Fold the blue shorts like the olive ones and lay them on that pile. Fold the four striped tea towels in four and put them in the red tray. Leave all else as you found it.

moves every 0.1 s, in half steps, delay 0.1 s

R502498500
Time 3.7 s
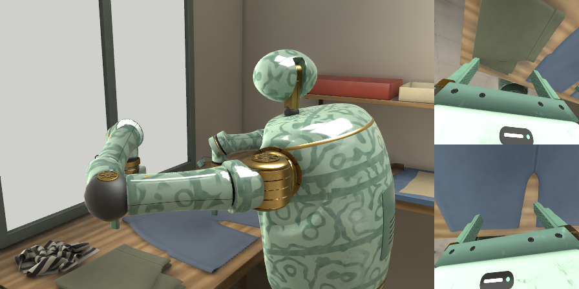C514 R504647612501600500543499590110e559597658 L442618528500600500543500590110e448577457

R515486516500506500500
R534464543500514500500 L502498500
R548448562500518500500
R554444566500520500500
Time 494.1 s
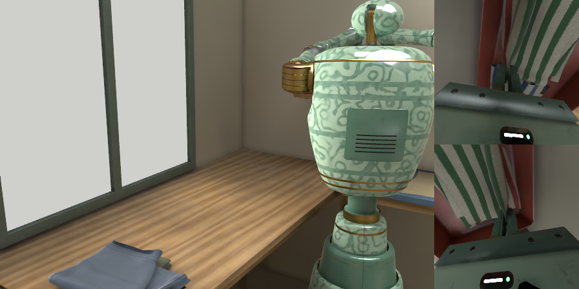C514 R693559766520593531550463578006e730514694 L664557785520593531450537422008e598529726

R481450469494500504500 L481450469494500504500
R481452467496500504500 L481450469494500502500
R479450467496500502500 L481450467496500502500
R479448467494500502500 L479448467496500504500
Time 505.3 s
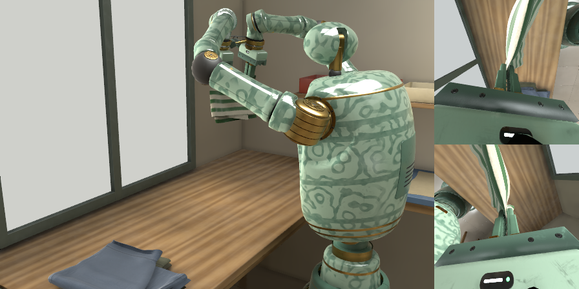C514 R529552671487597520450476584006e597506697 L499550653488597520550523417004e493529577

R504592512492512498500 L501592524494512498500
R504594514492512496500 L499594526494514496500e493576530
R502592514492512496500 L497594528492512496500e501576534
R502592512492512496500 L497594526492512496500
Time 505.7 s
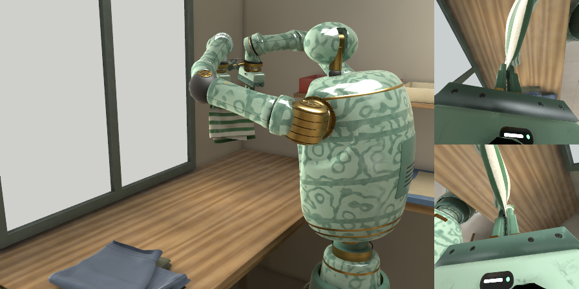C514 R529572673491598516458482589006e595515705 L498570658491598515542518411004e491543583

R504592512492512498500 L499594526492512498500
R504592512492512498500 L497592526494512498500
R502592512492512496500 L497592528494512498500
R502592512492512496500 L497592526494512496500
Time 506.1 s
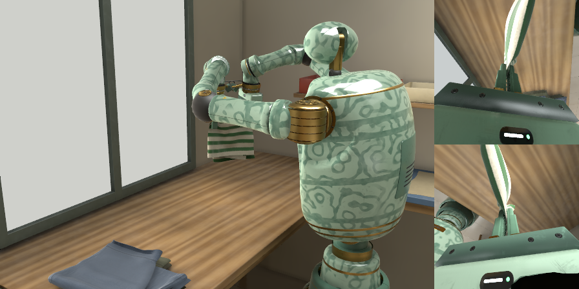C514 R530592676494599510466488593006e592526710 L497590664495599510535511407004e493558590

R502592512492512498500 L497594526492512496500
R502592514492512498500 L497594526492512498500
R502592514492512498500 L499592528494512498500
R502594512492512498500 L497592526494512498500
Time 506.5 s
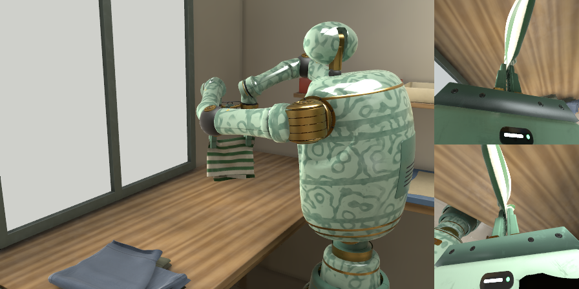C514 R530612679498600505474495596006e590538714 L497610670498600504526504404004e499570597

R502588510492512498500 L497588522494512498500
R504570496498508498500 L500570506500508500500
R505550482504502502500 L504550486506502502500
R505540472506500502500 L503540472508500502500
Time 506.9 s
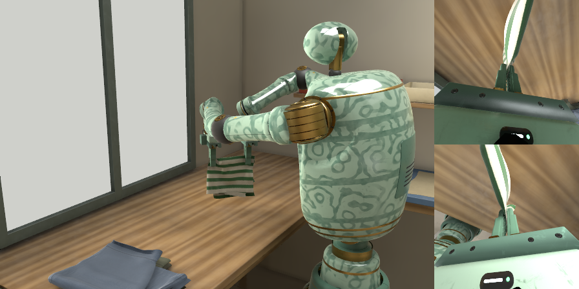C514 R531631681500600500482500598006e588550716 L496629675500600500519500402004e507578602

R505540472506500502500 L505540470506500502500
R505536474508500502500 L507536472506500502500
R507528472508500502500 L509528472508500500500
R507524470510500502500 L507524470508500500500
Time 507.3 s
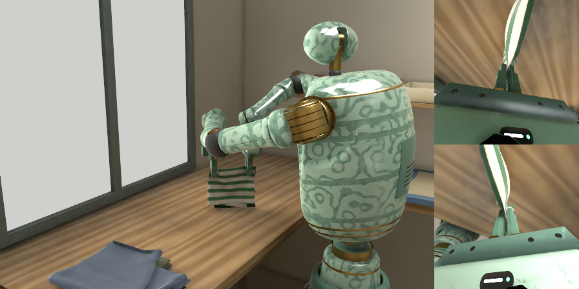C514 R532639675499600505482494598006e583554714 L497638669498600506519506402004e502586593

R507524470510500502500 L505524470508500502500
R507524470508500502500 L507526470508500502500
R507524470508500502500 L507524470508500502500
R507528468510500504500 L507528468510500502500
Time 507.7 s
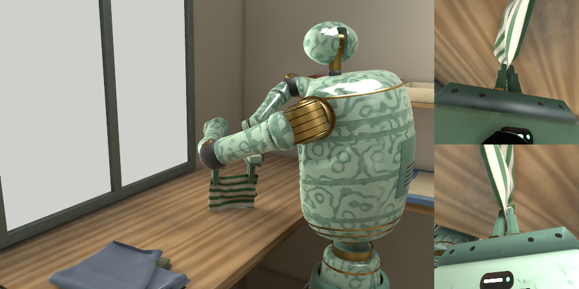C514 R533645669498599512482488598006e577556710 L498643663497599512519513403004e498593583

R507532466512500504500 L507532466512502502500
R507534464514500504500 L509534464514502502500
R507534464514500504500 L509534464514500502500
R509534466512500502500 L509534464514500502500
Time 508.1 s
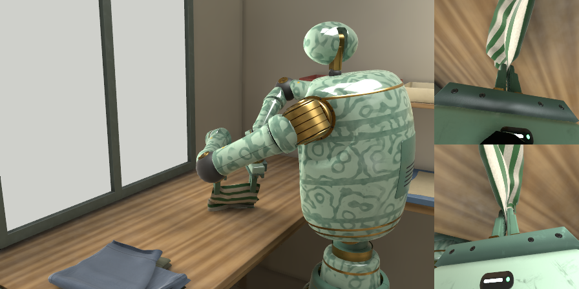C514 R534651662496598521483479596006e569559703 L500650656496598521518521404004e496600572

R507532466512500502500 L509532466512500504500
R507530470514500504500 L507530470512500504500
R507526470514500504500 L507526472514500504500
R505524472514500502500 L505524472514500504500
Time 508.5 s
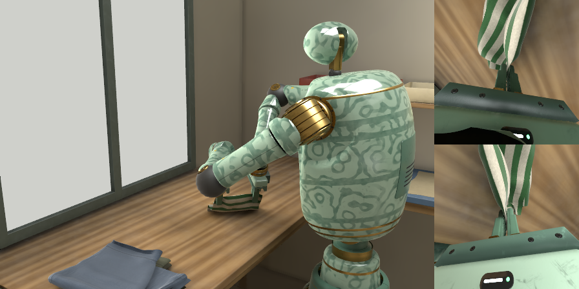C514 R535659655494595530483469594006e560564693 L501657649494595530518531406004e496606560

R505524474512500502500 L507522472514500502500
R507524474512500504500 L507522474514502502500
R507522474512498504500 L507522476512502502500
R503512484508500502500 L503514484508500502500
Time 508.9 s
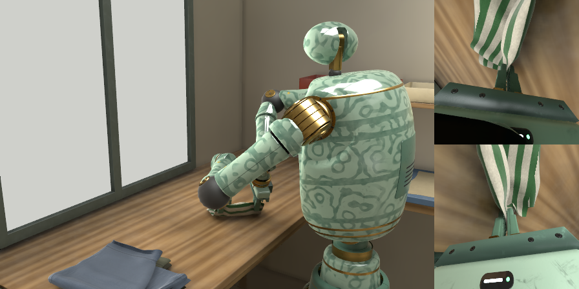C514 R536664649493592539484460590006e554568683 L502662643493591540517540410004e498610549

hold
R502500500500500500500
hold
hold
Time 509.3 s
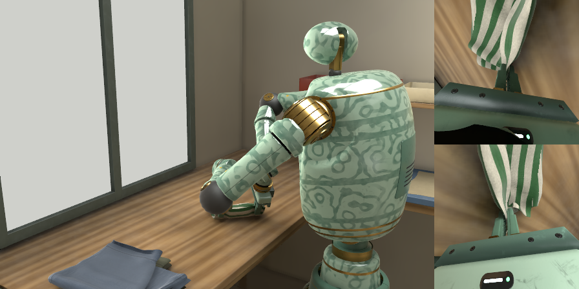C514 R537666647492590543484457589006e552570678 L502664641492590543517544412004e499611545

hold
R500498500498500500507
R500498500496500498520
R500496500496500498500
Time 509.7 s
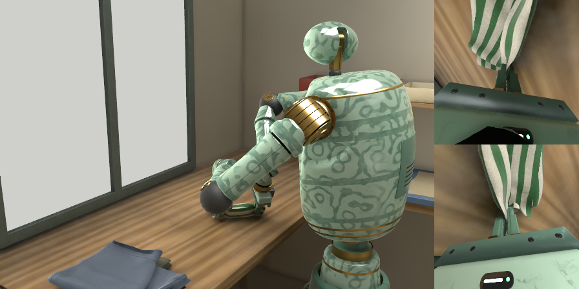C514 R537666647492590542484457589013e553570679 L502664641492590543517544412004e499611545

R502496500496500500513
R500496500496500500500
R500492500494500498500
R500478500494500498500
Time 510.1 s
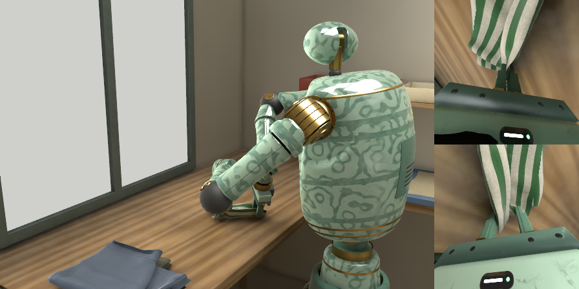C514 R537665647492592539483460590039e553569681 L502664641492590543517544412004e499611545

R502464500494500498503
R502456500494500500500
R500456502492500498497
R498464514484500497500
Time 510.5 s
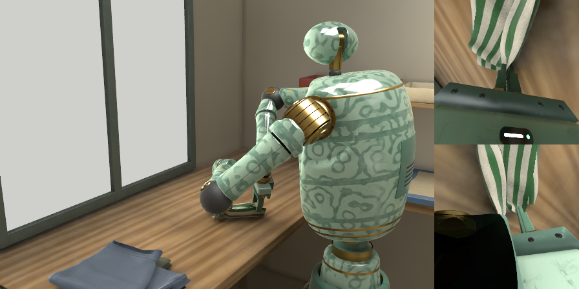C514 R537658647493593535483464592042e555564685 L502664641492590543517544412004e499611545

R495470526476500495500
R495472534470500493500 L502500500
R493472534468500493495
R493472534468500495500
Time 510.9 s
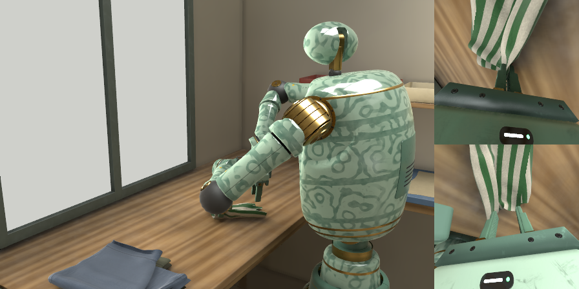C514 R536652652496598520482480596039e564560697 L503664641492590543517544412004e499611545

R495474532472500495500
R497482522482500497500
hold
hold
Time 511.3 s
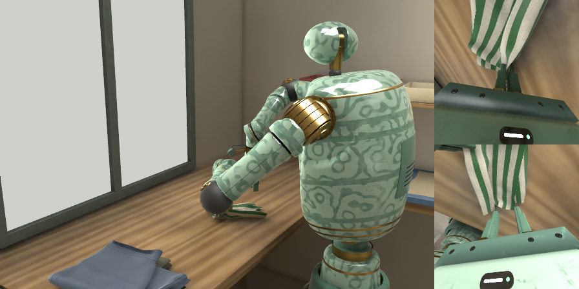C514 R535647658500600500482500598034e576560709 L503664641492590543517543412004e499611545

hold
hold
R502502500500502500491
R506514504500506500500
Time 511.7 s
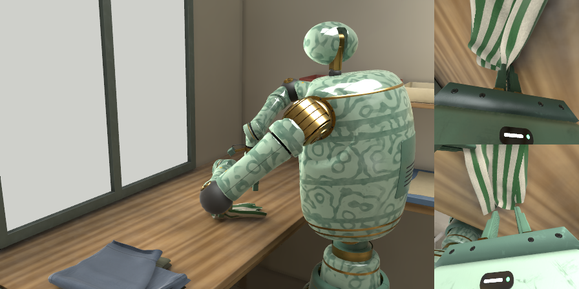C514 R535647658500600500482500598034e576560709 L503664641492590543517543412004e499611545

R512526508500512500492
R516534509500516500500
R516534509500516500493
R514534510500516500500
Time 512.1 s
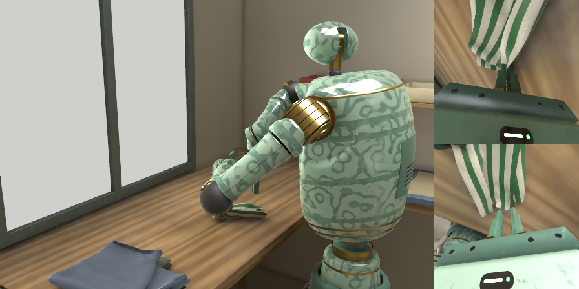C514 R537651659500600500489500599017e577563710 L503664641492590543517543412004e499611545

R514534510500516500491
R516536509500516500500
R514534510500514500500
R508528506500510502500
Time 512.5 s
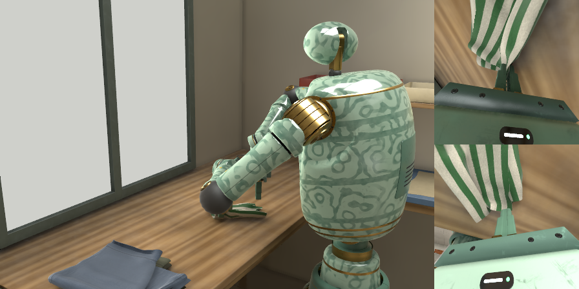C514 R540659661500600500501500600000e579568711 L503664641492590543517543412004e499611545

R504524502
R502522500500500500500
R500520500
R500520500
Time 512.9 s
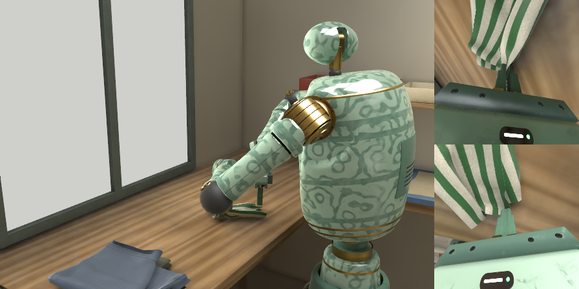C514 R541665662500600500505500600000e580572711 L503664641492590543517543412004e499611545

R500522498
R500522498
R500520500
hold
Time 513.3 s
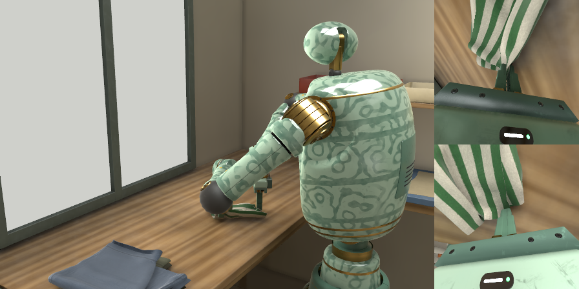C514 R541669662500600500505500600000e580576710 L503664641492590543517543412004e499611545

R502508500
hold
hold
R500508510500498500500
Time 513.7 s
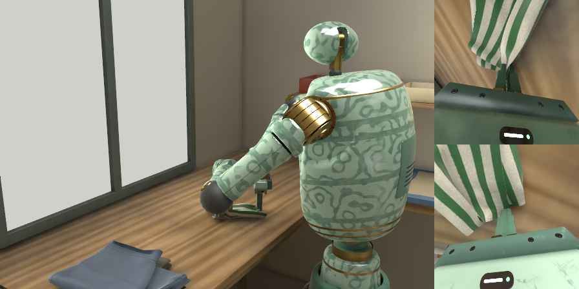C514 R541670662499600500505500600000e580576710 L503664641492590543517544412004e499611545

R501508520500496500500
R499508530502496498500
R499508532502496498500
R501508532502494498500
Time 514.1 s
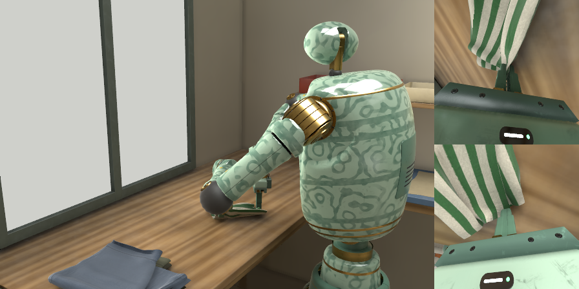C514 R540670666499600499502501600000e581576711 L503664641492590543517544412004e499611545

R501508532502494500500
R501508532502494500500
R501508532502496498500
R501508532502496498500
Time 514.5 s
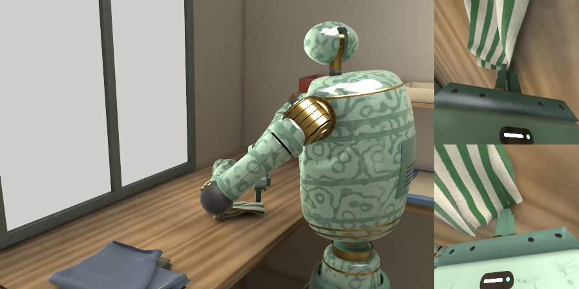C514 R540670671499600499497501600000e584575713 L503664641492590543517544412004e499611545

R499508530502496498500
R501508522
hold
hold
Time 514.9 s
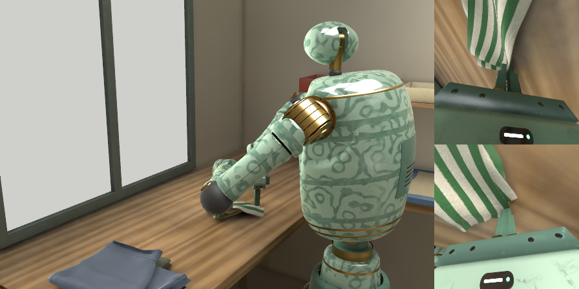C514 R540670675499600499495501600000e586574714 L503664641492590543517544412004e499611545

hold
R502484504
R502462504
R502444502 L500498500
R502444494500498500515
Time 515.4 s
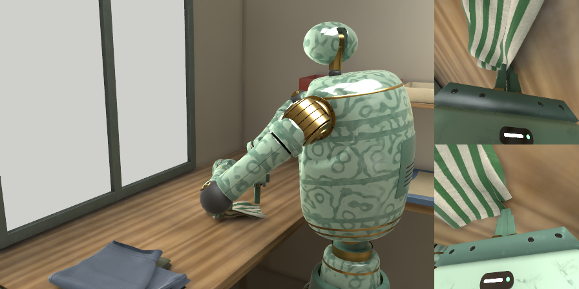C514 R540666676500600500495500600000e587572715 L503664641492590543517543412004e499611545

R493454466500496500500
R486464436500494500529
R481472419500494500500
R481472417500494500515
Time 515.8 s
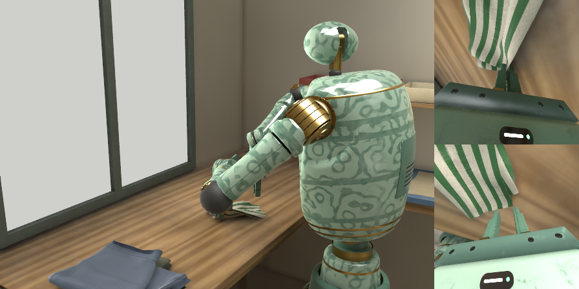C514 R539657669499600500493500600031e584566714 L503664641492590543517543412004e499611545

R483472419500492500500
R485474422500492500500
R490484450
R497494482
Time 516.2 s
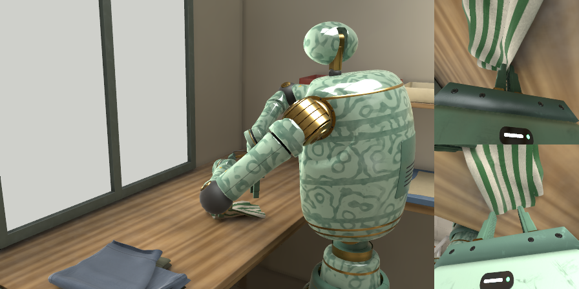C514 R535651652499600500487500599046e572564706 L503664641492590543517543412004e499611545

hold
hold
hold
hold
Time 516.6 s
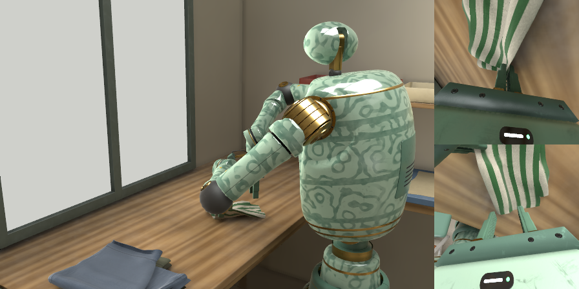C514 R534650650499600500487500599046e570563704 L503664641492590543517543412004e499611545

R498520492506496500500
R496540486510494502503
R493550480514494502500
R493544482512494504500
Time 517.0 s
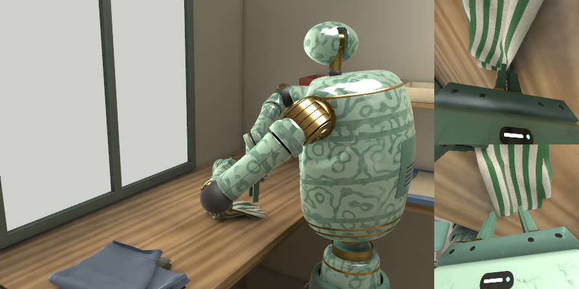C514 R534655649499600504485496599049e567566701 L503664641492590543517543412004e499611545

R498526488508496502500
hold
hold
hold
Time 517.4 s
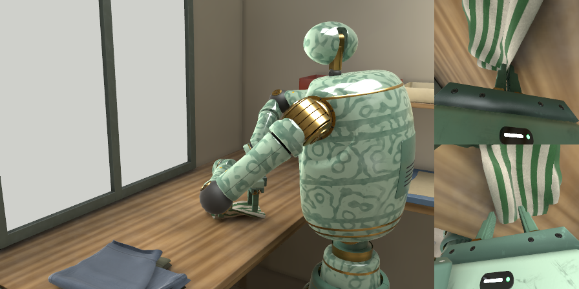C514 R533661646498600510482490598049e563570696 L503664641492590543517543412004e499611545

R500500500
R500502500
R502510500
R502518498498500500500
R500522498
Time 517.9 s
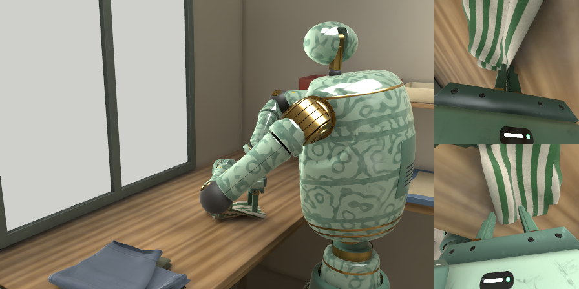C514 R533661646498600510482490598049e563570696 L503664641492590543517543412004e499611545

R500522498498500500497
R502522498498500500500
R502522498
R502522498498500500497
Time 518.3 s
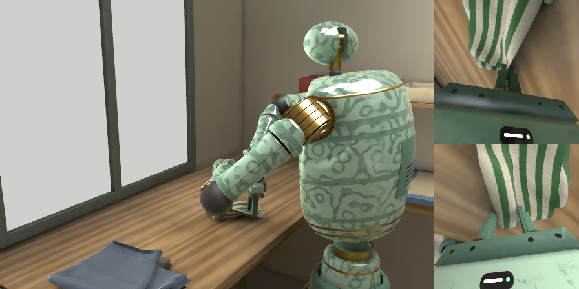C514 R533666646498600508482492598046e564574696 L503664641492590543517543412004e499611545

R500522498
R500514498498500500500
hold
hold
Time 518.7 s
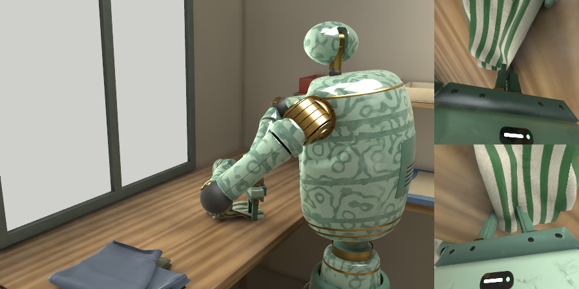C514 R533670646499600507482493598043e564577695 L503664641492590543517544412004e499611545

R500506498500500500497
hold
R502506498498500500494
hold
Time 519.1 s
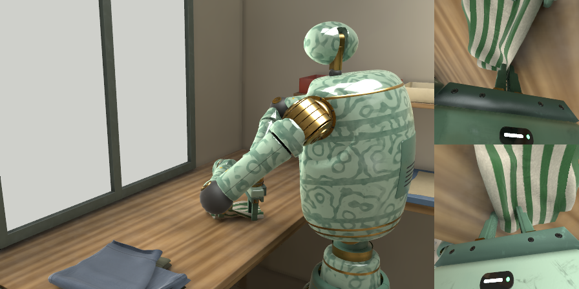C514 R533670646499600508482492598041e564577695 L503664641492590543517543412004e499611545

R502506498498500500495
hold
R502508498498500500494
hold
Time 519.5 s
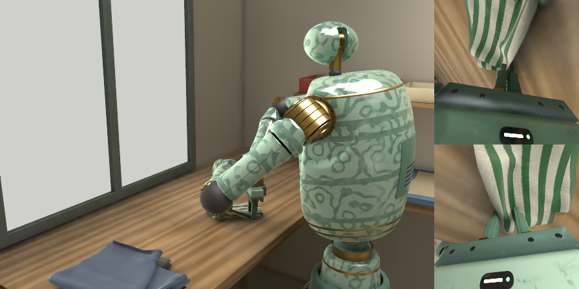C514 R533670646499600508482492598032e564577695 L503664641492590543517543412004e499611545

R502508496498500500494
hold
R502508496496500500494
hold
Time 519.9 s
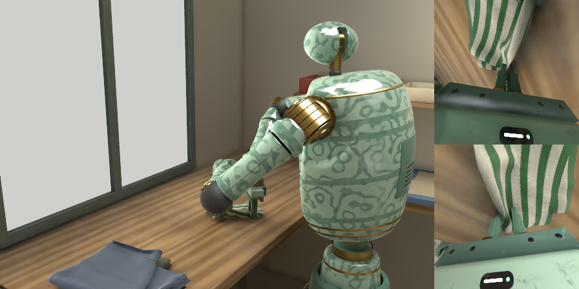C514 R533670646498600508482492598022e564577695 L503664641492590543517543412004e499611545

R504508496
hold
hold
R504508496498500500491
R504508496498500500492
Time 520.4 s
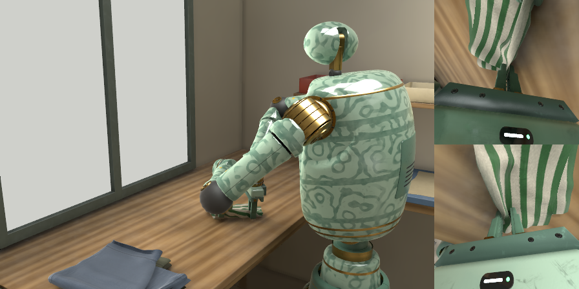C514 R533670646498600507482492598017e564577695 L503664641492590543517543412004e499611545

R502508498498500498495
R502508500498500498495
R502508502
hold
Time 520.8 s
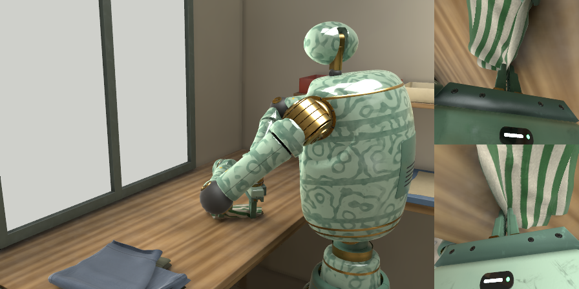C514 R533670645499600507482493598006e564577695 L503664641492590543517544412004e499611545

hold
R502508502500500500490
hold
hold
hold
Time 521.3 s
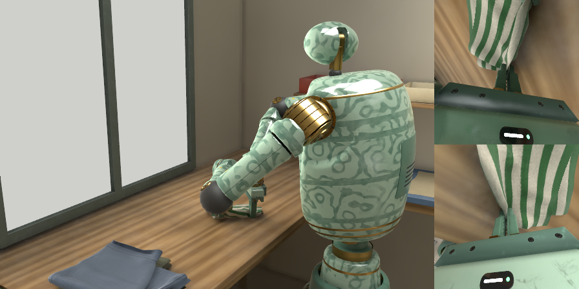C514 R533670645499600507482493598005e564577695 L503664641492590543517544412004e499611545

hold
R502506502
R502504502 L500498500498500500500
R502500502
R502498502 L500498500496500500500
R500496502 L500498500
R500494500 L500496500496500500500
